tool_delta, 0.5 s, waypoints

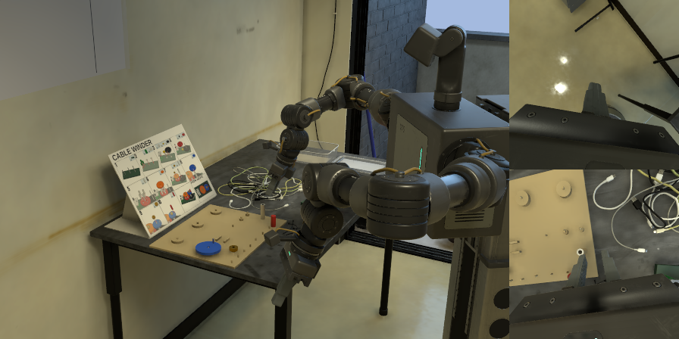R 60 818 2040, -35 92 15, 39 0 92, 28. L 52 722 1178, -42 91 -5, -12 0 99, 0. Base. Camera 925, 0 34 94, 100 0 0

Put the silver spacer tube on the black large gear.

R510467522509505481500 L500500500 B500500500
